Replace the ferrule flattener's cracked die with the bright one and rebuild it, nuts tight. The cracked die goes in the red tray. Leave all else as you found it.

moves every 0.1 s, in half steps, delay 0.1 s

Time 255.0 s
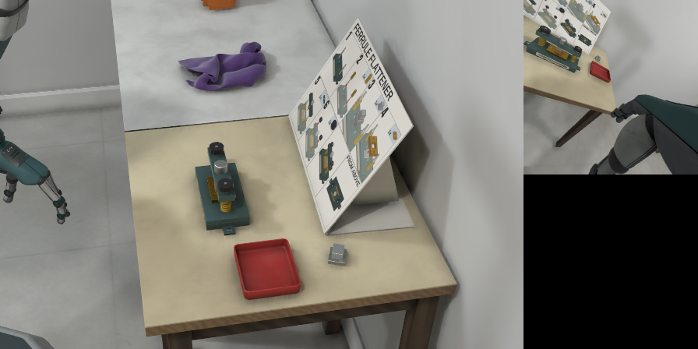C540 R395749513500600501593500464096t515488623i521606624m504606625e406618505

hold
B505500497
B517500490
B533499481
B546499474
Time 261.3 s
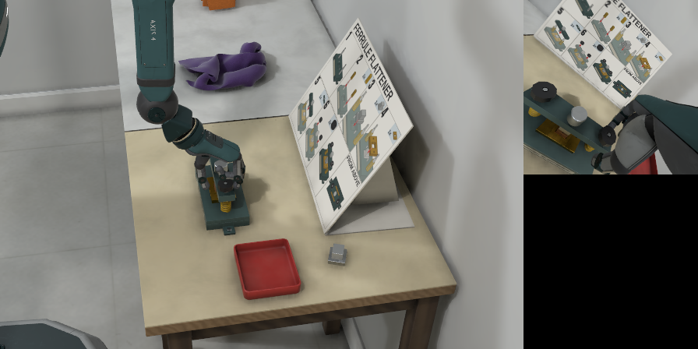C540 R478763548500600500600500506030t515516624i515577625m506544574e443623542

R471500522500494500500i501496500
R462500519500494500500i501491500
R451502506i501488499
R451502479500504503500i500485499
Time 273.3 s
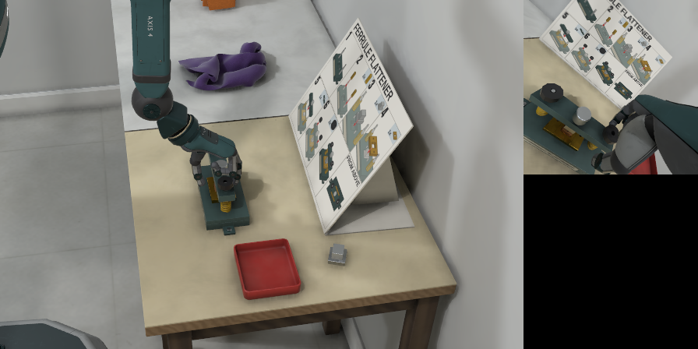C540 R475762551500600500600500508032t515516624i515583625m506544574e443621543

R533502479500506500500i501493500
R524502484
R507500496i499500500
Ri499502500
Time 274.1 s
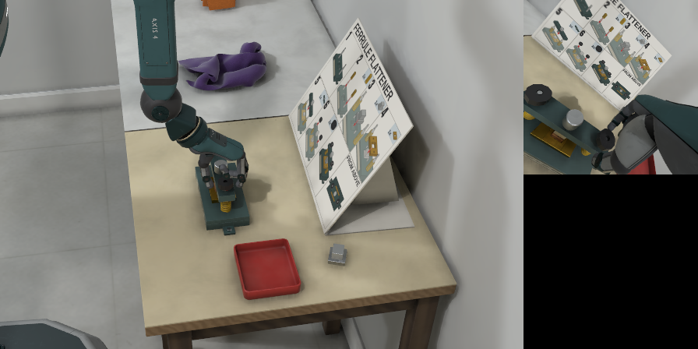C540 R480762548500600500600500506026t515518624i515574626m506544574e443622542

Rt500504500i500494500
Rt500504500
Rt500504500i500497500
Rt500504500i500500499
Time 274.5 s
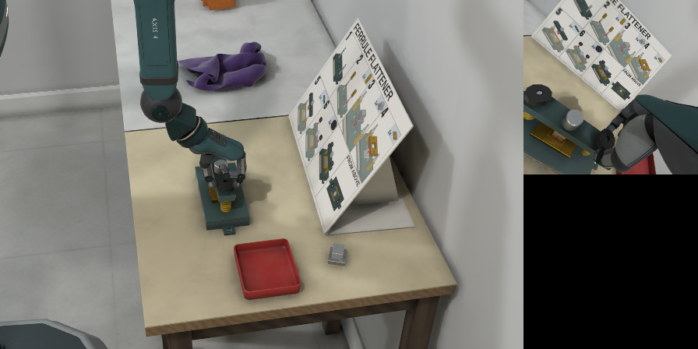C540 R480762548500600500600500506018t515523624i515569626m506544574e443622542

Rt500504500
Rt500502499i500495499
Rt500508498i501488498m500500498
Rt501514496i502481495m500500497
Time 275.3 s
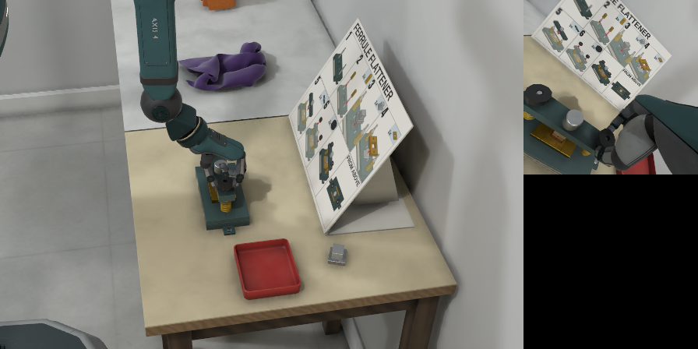C540 R480762548500600500600500506014t516527624i515567625m506544570e443622542

Rm500500497
hold
R500498500m500500497
R500492500
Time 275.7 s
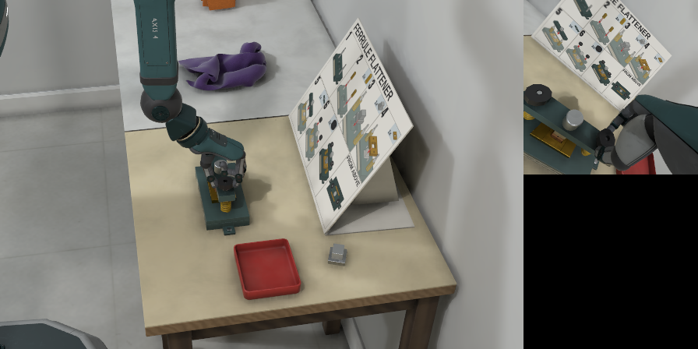C540 R480762548500600500600500506014t516527624i515567625m506544567e443622542

R500486500m500500497
R500482500
R497480497
R494476492500502500500m500501499
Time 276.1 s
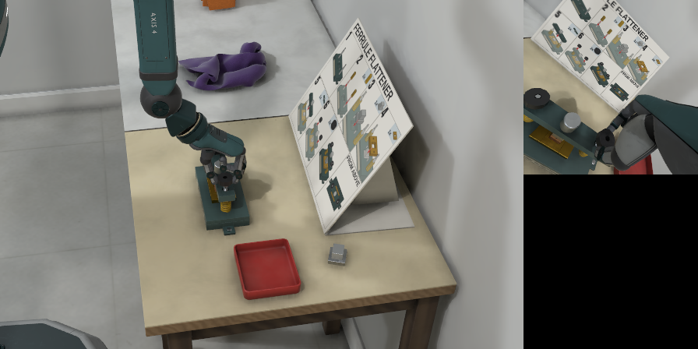C540 R480759548500600500600500506014t516526624i515567625m507544564e442620542

R488478483500504500500
R478488468500508500500
R472506457500510500500
R469528454500512500500
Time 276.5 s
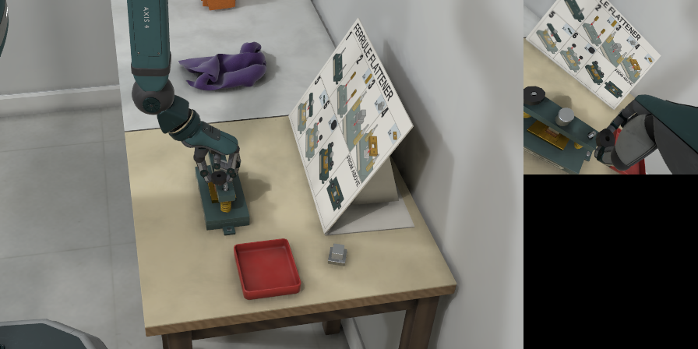C540 R476756543500600500600500502015t516526624i515566625m507545563e441616540

R472548460500510500500
R476564464500510500500
R481574468500508500500
R482576472500506500500
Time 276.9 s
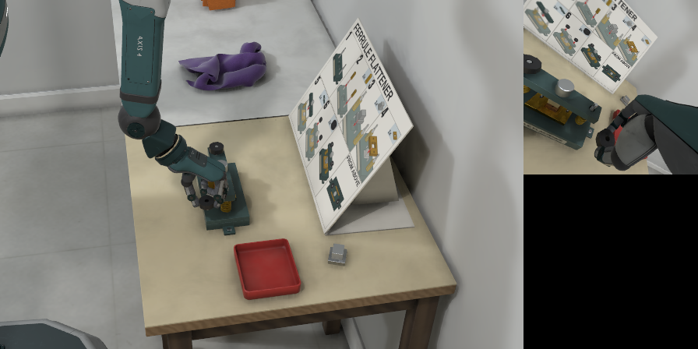C540 R471767535500600500600500494015t516526624i515566625m507545563e444624534

R485570478500506500500
R490558485
R495544490t500517495i503482495
R498530496
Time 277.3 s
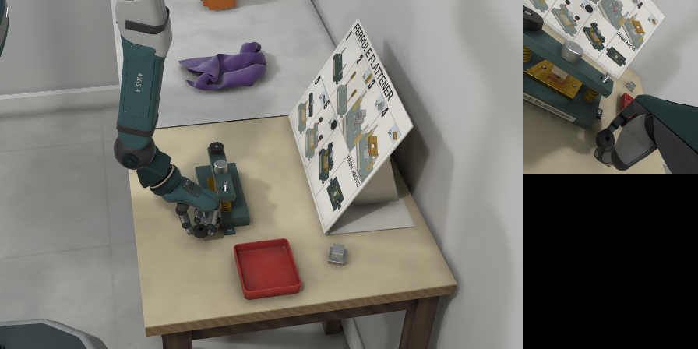C540 R468781532500600500600500491015t516526624i515566625m507545563e445639530

R500518497500500500500
R499508499
hold
hold
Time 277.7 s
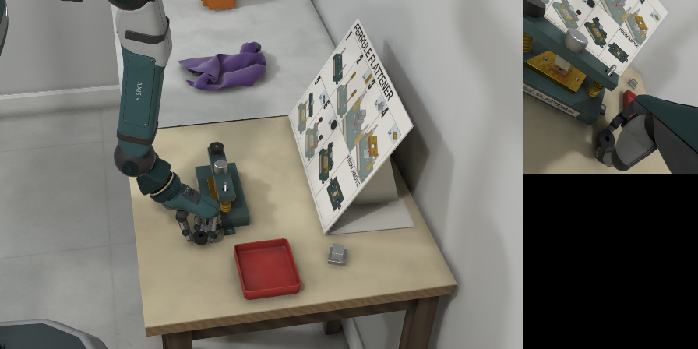C540 R468784531501600500600499491015t515526624i516566625m507545563e445644529

Rt501511497i501489497
Rt500502500i500498500
R499502499t500498500i500502500
Rt500497500i500504500
Rt500493500i500509500m500500502
R501498499t500491500i499512500m500499506
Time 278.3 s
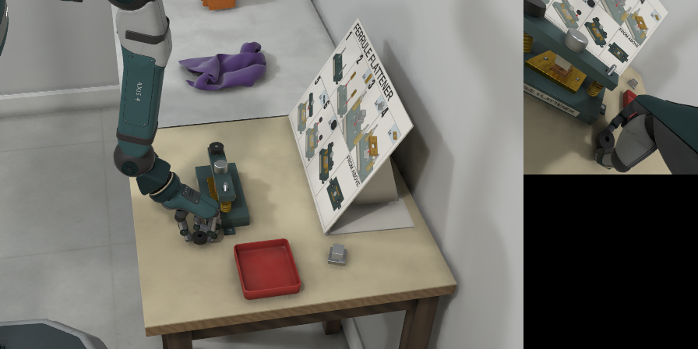C540 R468784531500600500600500491018t515523624i516568625m507545563e445644529

R500484500t501490500i499512500
R500464503t500496500i499506500m500500506
R502440513500496500500t501500500i499500500m500500506
R504424525500494500500t500502500i500498500
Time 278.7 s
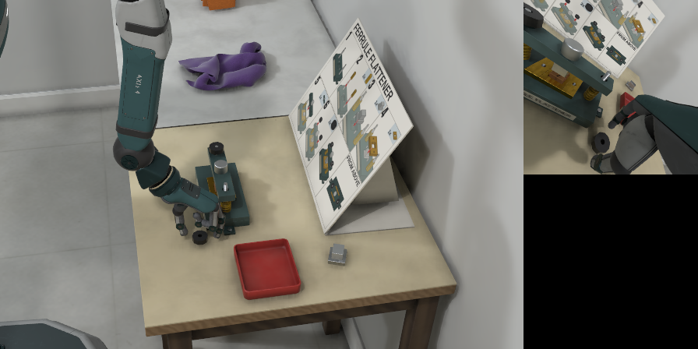C540 R468779532500600500600500491033t515514624i515580625m507544570e445640530

R502416535500490500500i500498500
R503416541500490500500m500500501
R505428547500488500500i500499500
R506444552501486501500
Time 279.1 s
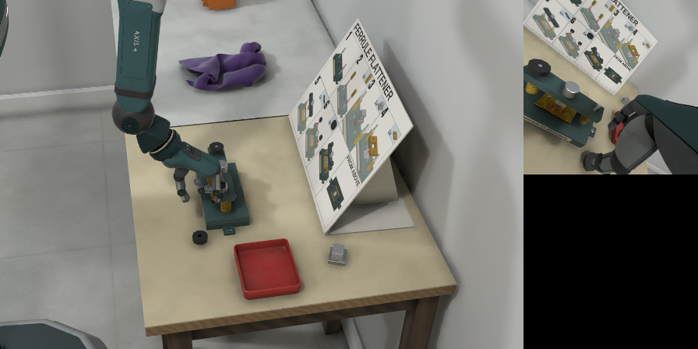C540 R469761539501600500600499498030t515516624i515578625m506544574e443623535

R506462564500484503500
R508478576500482500500
R509490589500478500500
R510496600500476500500
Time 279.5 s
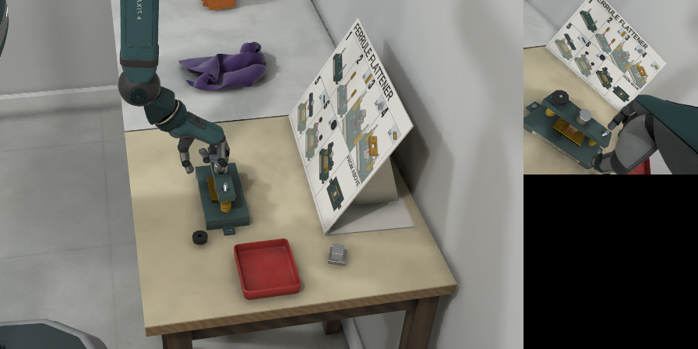C540 R470755550500600500600500509030t515516624i515577625m506544574e440614544

R510502603500476500500
R508512599500478500500
R505522579500484500500
R504530556500488500500
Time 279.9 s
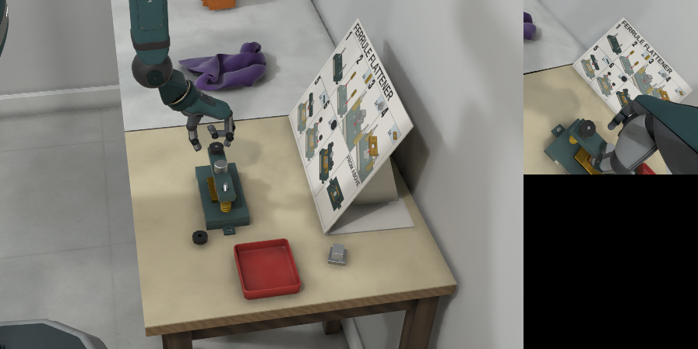C540 R473756573500600499596500528030t515516624i515577625m506544574e438615558

R502536532
R499536513
R497524503
hold
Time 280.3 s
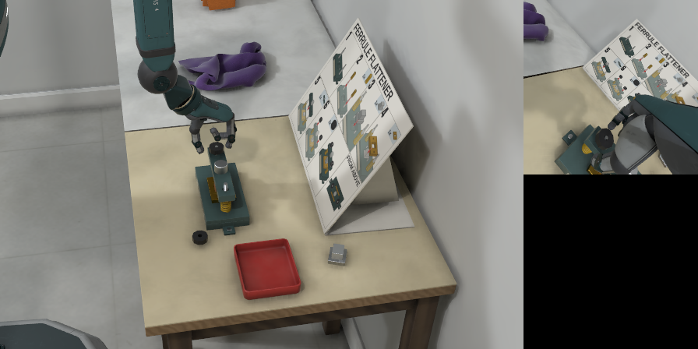C540 R473763578500600500595500532030t515516624i515577625m506544574e439622563

hold
R500498500500500500500
R499500499
R489500495
R474498492
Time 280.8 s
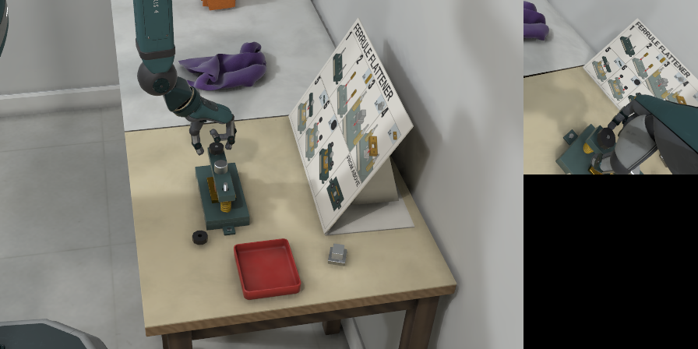C540 R473763578500600500595500532030t515516624i515577625m506544574e439623563

R469498504501498499500
R466500515500494500500
R458500510i501491500
R450500491i501488500
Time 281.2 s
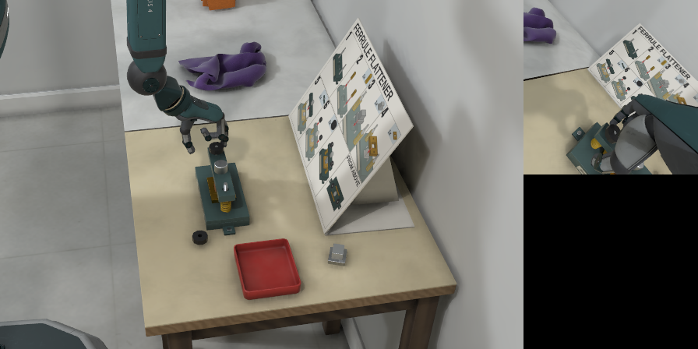C540 R467763580501600500594499534034t515516624i515586625m506544574e439622565

R458500466500504500500i500485499
R477500448500510500500i499485499
R513500449500514500500i499496499
R537502464499512501500i499503500
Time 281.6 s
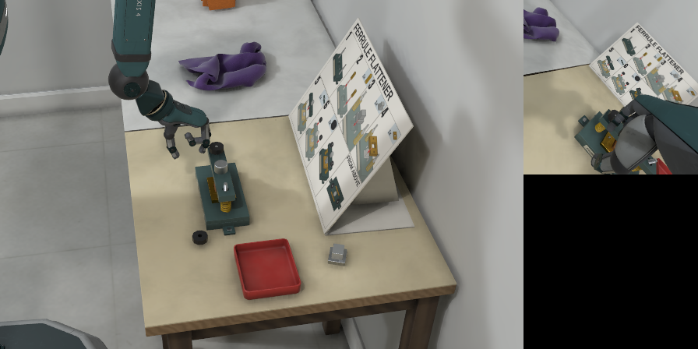C540 R460763573501600500595499530027t515516624i516572625m506544574e439622563

R549500492i499505500
R547498517500500500500i500504501
R526498533500494500500
R504500540500490500500
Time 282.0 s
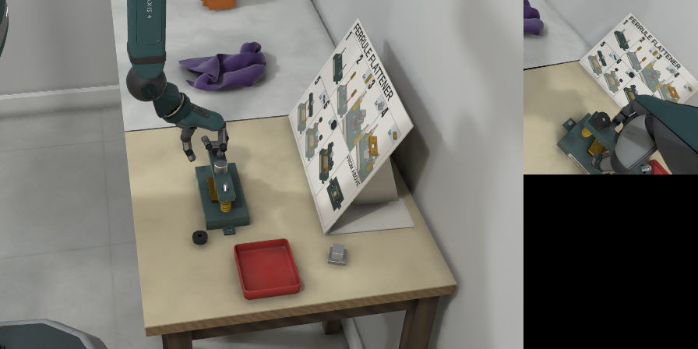C540 R470763573500600500596500527029t515516624i515577625m507544574e440622560

R484500540500490500500
R468500533500490500500
R455500515i502492500
R449500493i502488499
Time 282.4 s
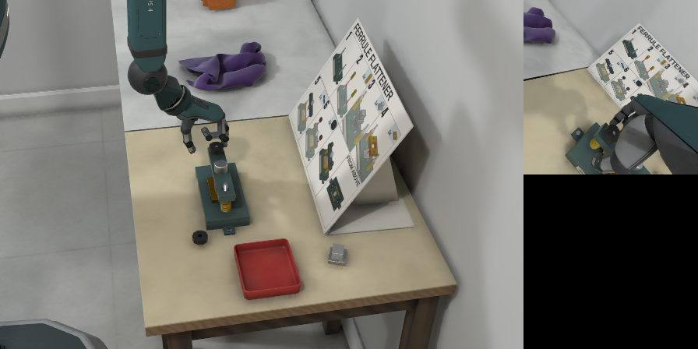C540 R467763580501600500594499534034t515516624i515586626m507544574e439622565

R457502467499504501500i501486499
R475502448499510501500i499485499
R509500447500514500500
R536500462500512500500i499502500
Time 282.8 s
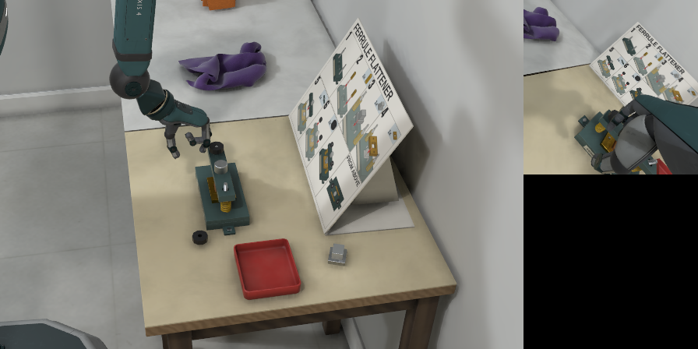C540 R461763573500600500595500530027t515516624i516572625m507544574e439622563

R549500492i499505500
R547500517500500500500
R526500533500494500500i499503500
R504498540500490500500
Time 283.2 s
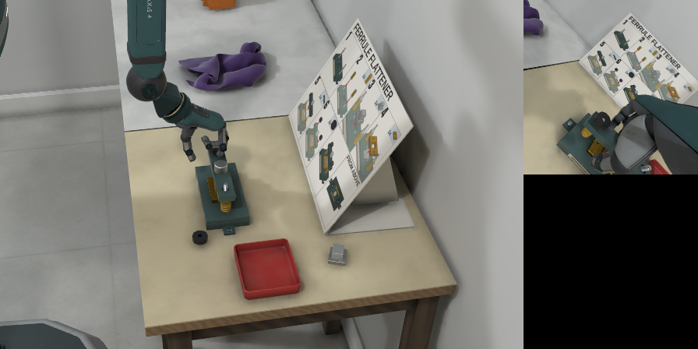C540 R470763573500600500596500527028t515516624i515575625m507544574e440622560

R484498540500488500500i501501501
R468500533500490500500
R455500515500494500500i503492500
R449502493i502489500
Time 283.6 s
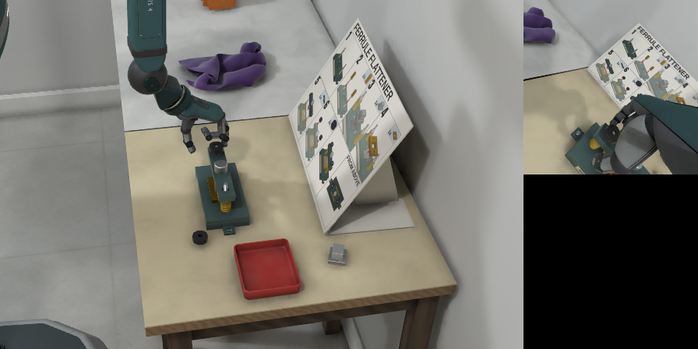C540 R467763580501600500594499534034t515516624i514587626m507544574e439622565

R457502467499504501500i501485500
R472502448499510501500i499484499
R507500446500514500500i498489499
R537500461500512500500i498501500
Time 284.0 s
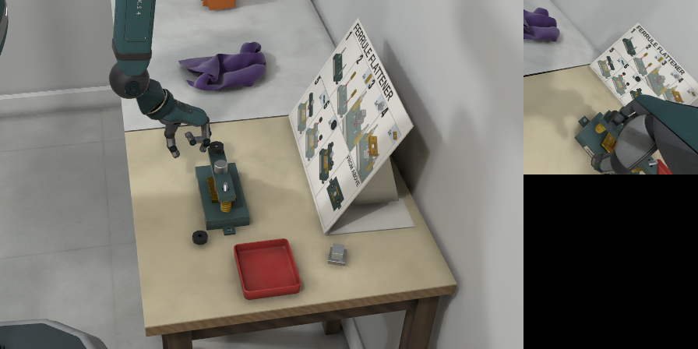C540 R460763573500600500595500531027t515516624i517573625m507544574e439622564

R549500492i498505500
R546500516500500500500
R525498532500494500500i500503500
R504498540500490500500
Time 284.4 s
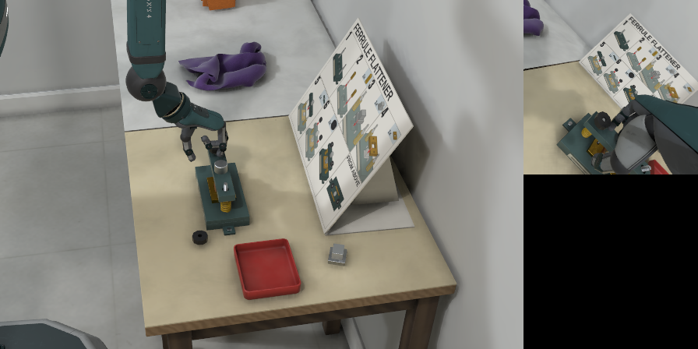C540 R470763573500600500596500527029t515516624i514576625m507544574e440622560

R484500540500490500500
R468500533500490500500
R455500515i503492500
R449500493i502488500
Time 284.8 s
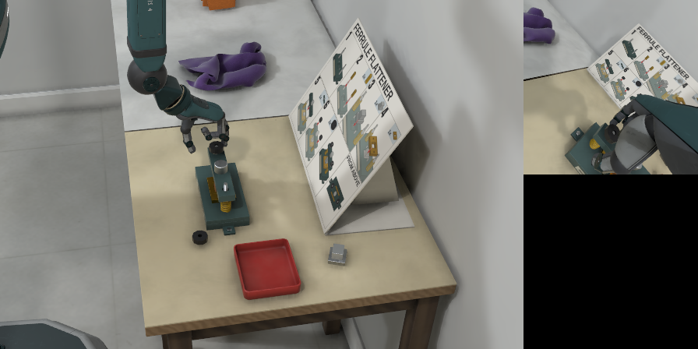C540 R467762580501600500594499534034t515516624i515586625m507544574e439622565

R457502467499504501500i500486499
R473502450499510501500i498485499
R507500449500514500500i499493499
R536500462500512500500i499502500
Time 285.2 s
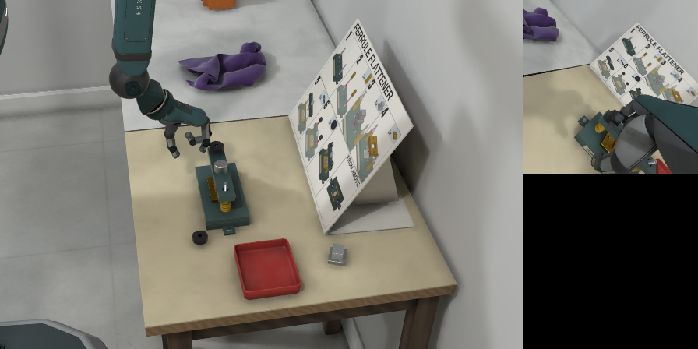C540 R460763573500600500595500530027t515516624i516572625m507544574e439622563

R549500492i499505500
R547500517499500501500i499505501
R526498533500494500500
R504498540500490500500
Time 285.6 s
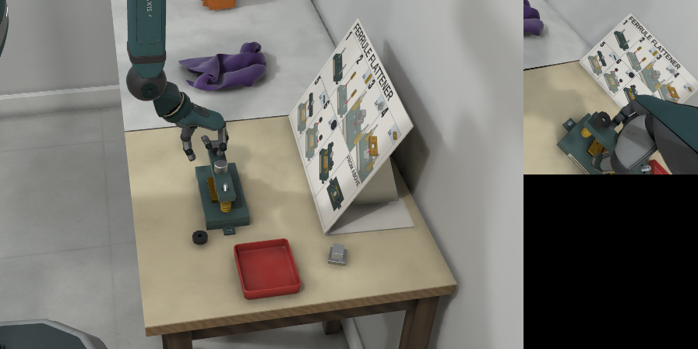C540 R470763573500600500596500527029t515516624i515576625m507544574e440622560

R484500540500488500500i501500500
R468500533500490500500i502496500
R454500514500494500500i502492500
R449500493i502489499
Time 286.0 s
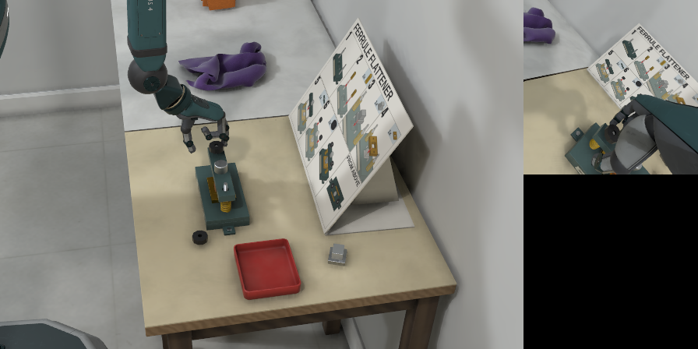C540 R467762580501600500594499534034t515516624i515586626m507544574e439622565

R455502469499504501500i501485499
R472502448500510503500i499484499
R507500446500514500500i498490499
R536500462500512500500i498501500
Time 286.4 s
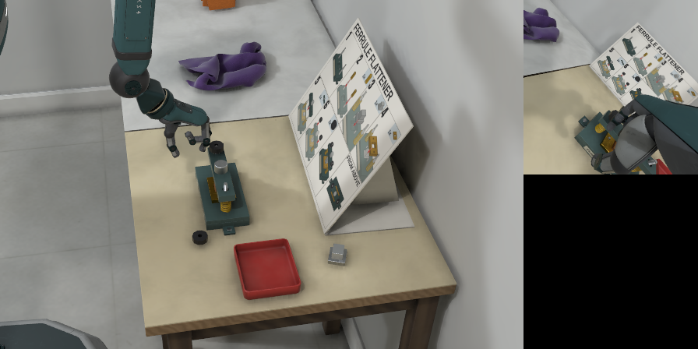C540 R460762573500600500595500530027t515516624i517572625m507544574e439622564

R549500492i499505500
R547500517500500500500i499506501
R525500532500494500500
R505500538500490500500
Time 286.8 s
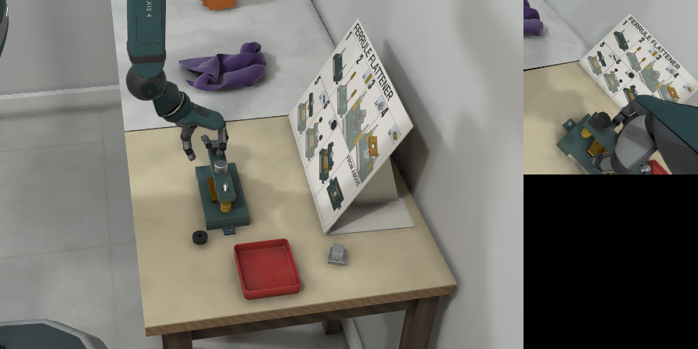C540 R470763573500600500596500527029t515516624i515576625m507544574e440622560

R497498530i501500500
R493500516i502497500
Ri502495500
Ri502493500
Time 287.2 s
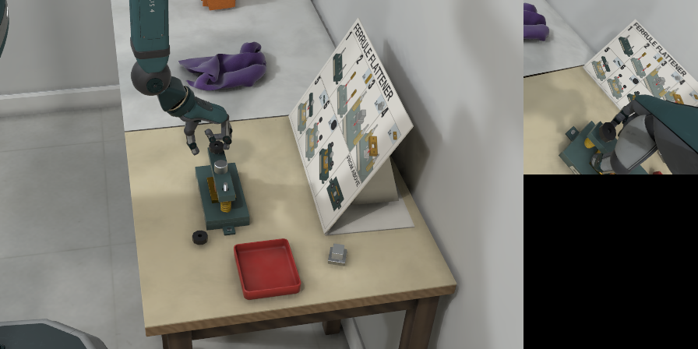C540 R470762577500600500595500531032t515516624i514582626m507544574e439622563

Ri502492499
Ri502491499
Ri502491499
Ri502490499
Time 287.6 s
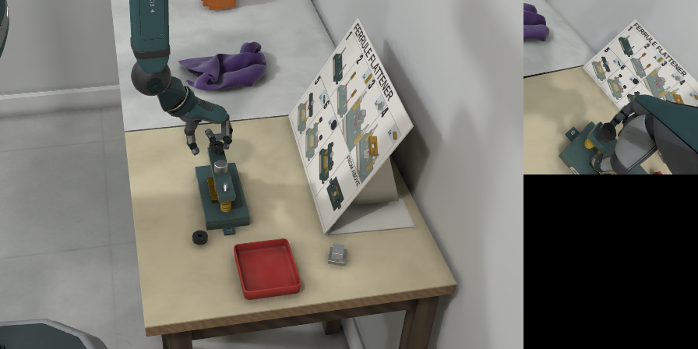C540 R471762577500600500595499531032t515516624i515581625m507544574e439622563

Ri502489499
R485500507500496500500
R472500518500494500500i502488499
R458500515499492501500
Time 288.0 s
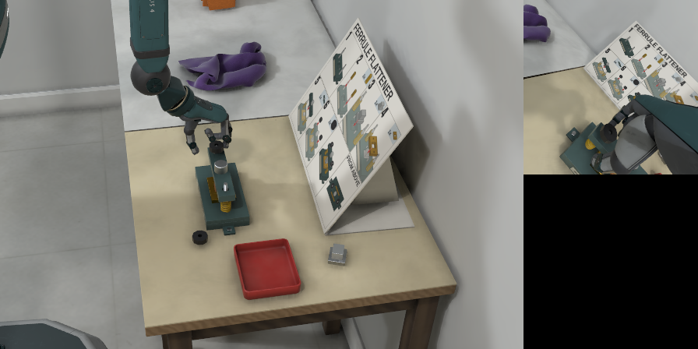C540 R470762578501600501595499532032t515516624i516582625m507544574e439622563

R448500500i501485499
R451500476500502500500i500484499
R469500454500508500500
R497502451500512500500i498504500
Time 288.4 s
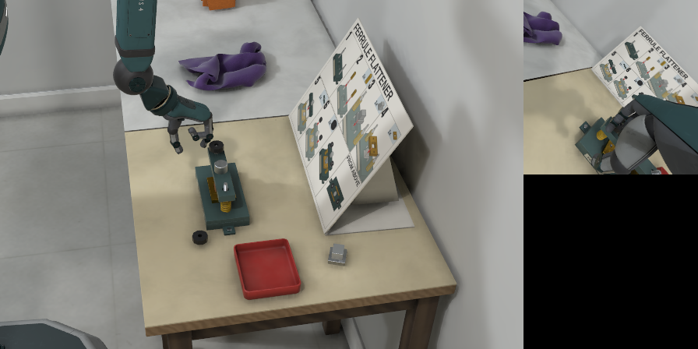C540 R462762578501600500594499534026t515516624i517569625m507544574e438622565

R527502460500514500500i498509501
R545500482i498509501
R548498507499502501500
R535498527499496501500
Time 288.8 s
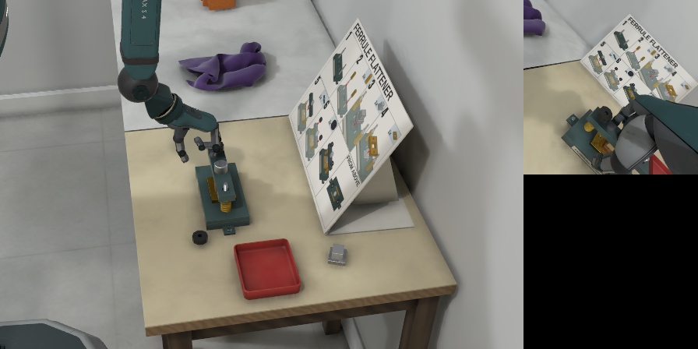C540 R467762571500600500596499526029t515516624i515576625m507544574e440622559

R512498539500492500500
R493498540500490500500
R476500537500488500500i502497500
R460500522i503493500
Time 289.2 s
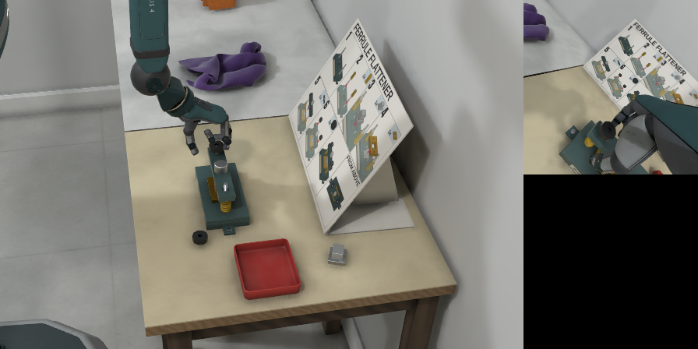C540 R470762577500600500595500531032t515516624i513583625m507544574e439621563

R448500503500496500500i503490499
R453502477500502500500i501486499
R465502456500508500500i499485499
R496500446500512500500i499491499
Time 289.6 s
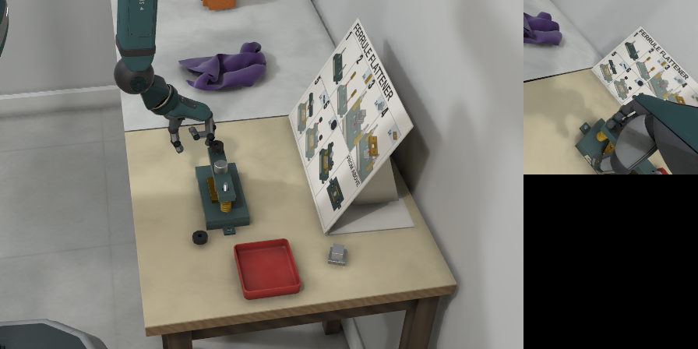C540 R462762579501600500594499534031t515516624i518579625m507544574e438621566

R526500455499512501500i499501500
R546500480499508501500i499505501
R550500509500502500500
R535500527500496500500
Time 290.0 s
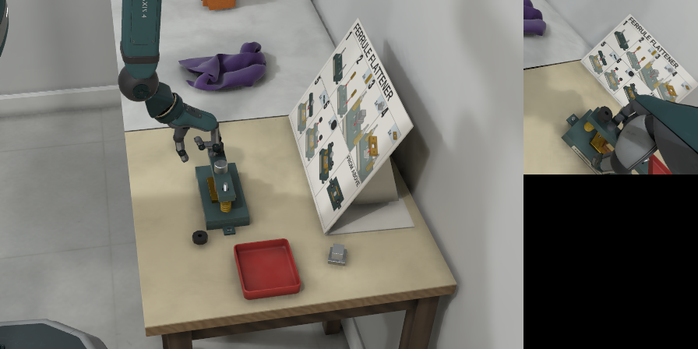C540 R467762571500600500596500527029t515516624i516576625m507544574e440621560

R511500538500492500500
R491498541500490500500i501501500
R474500539500490500500
R460500522500492500500i502493500
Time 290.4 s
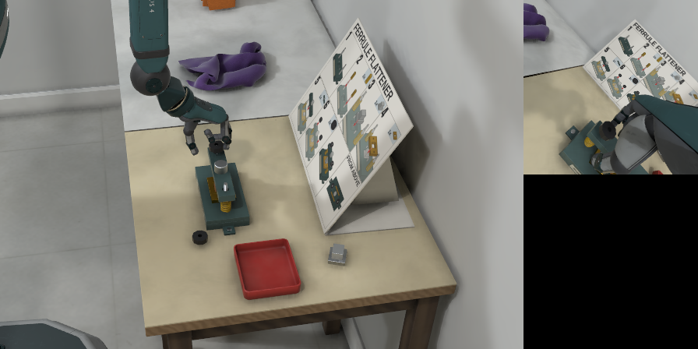C540 R470762578500600500595500531033t515516624i514585625m507544574e439621563

R449500501i502490499
R456500477500500500500i500487499
R468500456500508500500i499488499
R497500451500512500500i499496500
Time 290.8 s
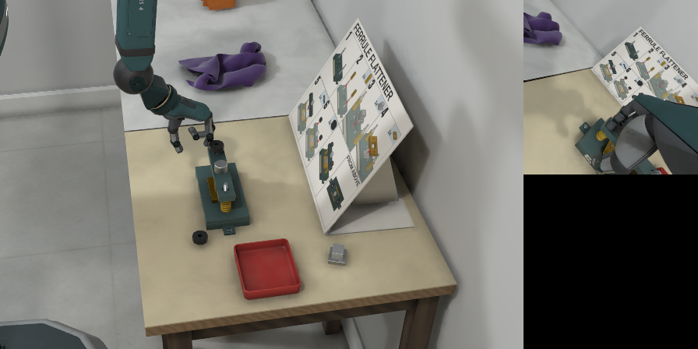C540 R461762577501600500594499533028t515516624i516575625m507544574e438621565

R526502458499512501500i499502500
R545502479499508501500i499504500
R550500506500502500500
R536498529500496500500
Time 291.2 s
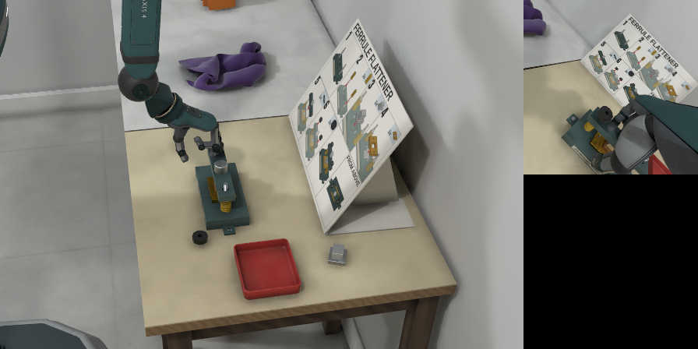C540 R467762571500600500596500527029t515516624i515576625m507544574e440621559

R512498539500492500500
R493498543500490500500i501500501
R478500540500488500500
R492502523500494500500i502493500
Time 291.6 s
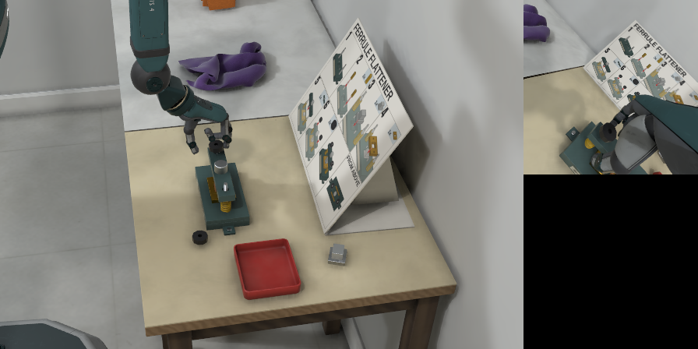C540 R470762578500600500595500532032t515516624i514583625m507544574e439621563

R527504498500502500500i501493500
R538502486500506500500i500495500
hold
Ri499501500
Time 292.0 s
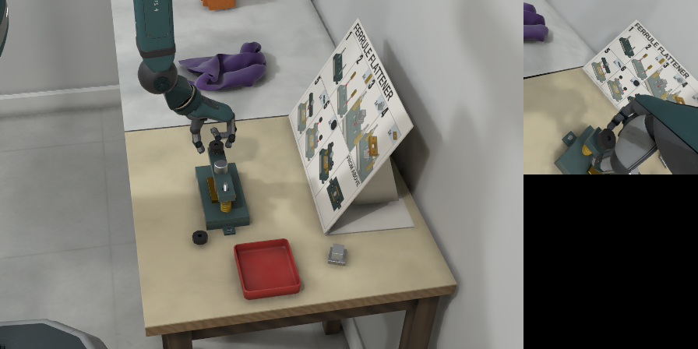C540 R474762579500600500595500531029t515516624i516575626m507544574e439622563

hold
R500500500i499499500
Rt500505500i500494500
hold
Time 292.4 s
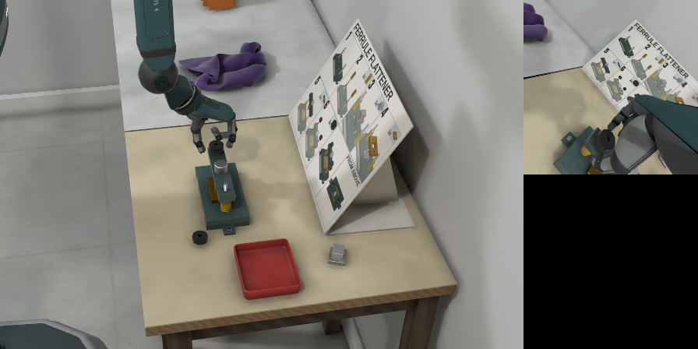C540 R474762579500600500595500531028t515516624i515575626m507544574e439622563

Ri500494500
Rt500504500i500494500
Rt500504500i500494500
Ri500499499
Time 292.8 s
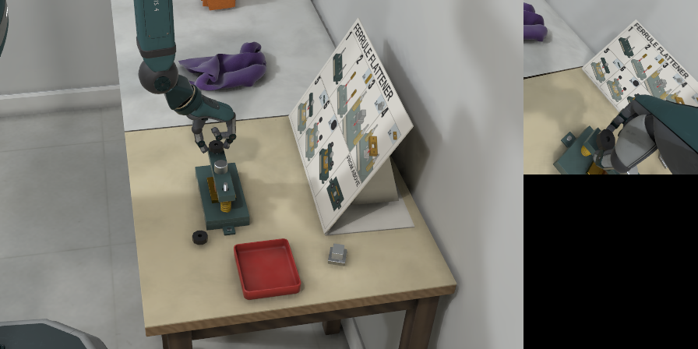C540 R474762579500600500595500531019t515522624i515569626m507544574e439622563

Rt500504500i500500499
Rt500504500
Rt500501500i500498500
Rt500506498i501491498m500500499
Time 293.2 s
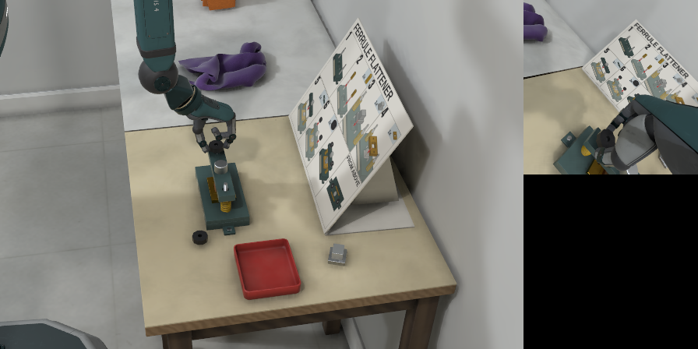C540 R474762579500600500595500531017t515525624i515569625m507544574e439622563

Rt501513497i502484496m500500497
Rt502517495i503481494
Rm500500497
Rt502517496i503482495m500500497
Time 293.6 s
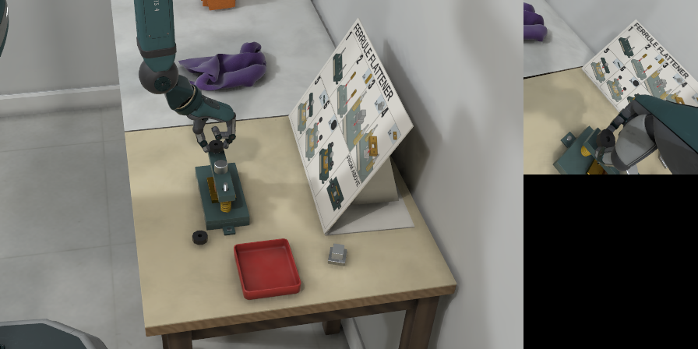C540 R474762579500600500595500531014t515526624i515567625m507544571e439622563

Rm500500497
Rm500500497
Rm500500497
R500496500
